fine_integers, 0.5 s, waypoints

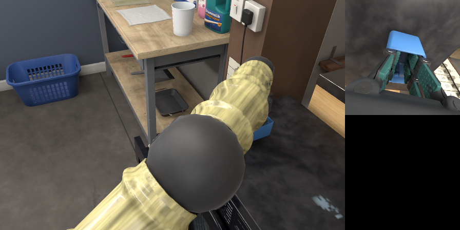R 917 -526 928, 29 -9 -95, 67 73 13, 18. Camera 149 -551 1544, 73 29 -63, 38 -93 1
91748,-52639,92828,10567,26317,283,1799

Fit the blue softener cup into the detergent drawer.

83100,-43333,92857,10952,26438,84,2200
